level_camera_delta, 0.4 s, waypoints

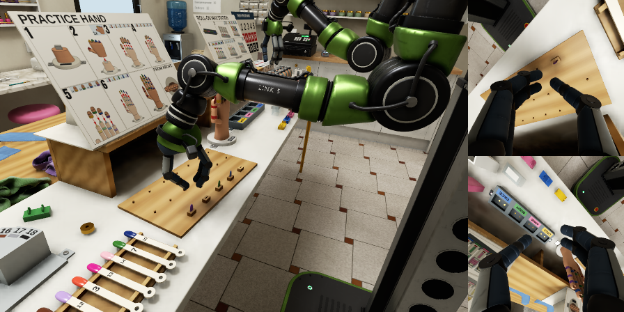R 148 162 1140, 0 100 0, 43 0 -90, 45, tips 0 -31 146, 12 31 147, -12 31 147. L -83 347 532, 17 98 9, -91 19 -38, 12, tips 0 15 145, 12 -14 146, -12 -14 147. Base. Camera 433, 2 46 89, 100 -4 0

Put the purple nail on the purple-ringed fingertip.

R500500500500500500499t500500500i500500500m500500500 L499547487496500501501t500500500i500500500m500500500 B500500500
